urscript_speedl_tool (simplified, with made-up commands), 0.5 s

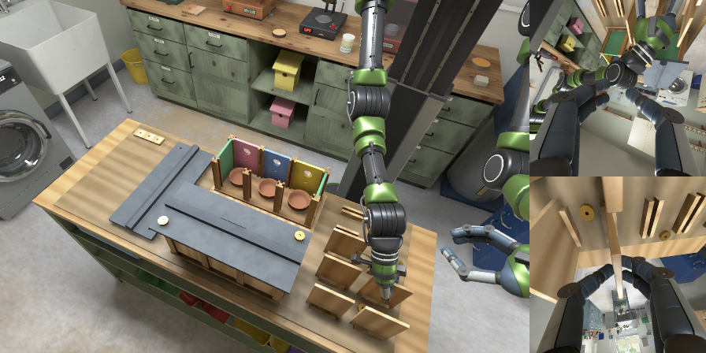R 370 788 260, 43 90 -8, 38 -10 92, 6, tips 0 -13 146, 12 9 147, -12 10 146. L 390 513 248, -46 58 67, -69 25 -68, 21, tips 0 20 146, 12 -18 146, -12 -19 146. Base. Camera 936, 3 78 62, 100 -4 0

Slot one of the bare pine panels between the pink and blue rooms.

right: speedl(in_tool([-0.014, 0.004, -0.032, 0.00, 0.00, 0.00]), a=5)
right: rq_move(255)
right: set_thumb([0.000, 0.019, -0.008])
right: set_index([0.000, -0.015, -0.007])
right: set_middle([0.000, -0.014, -0.006])
left: speedl(in_tool([0.000, 0.000, 0.000, 0.00, 0.00, 0.00]), a=5)
left: rq_move(212)
left: set_thumb([0.000, 0.000, 0.000])
left: set_index([0.000, 0.000, 0.000])
left: set_middle([0.000, 0.000, 0.000])
set_base([0.000, 0.000, 0.000])
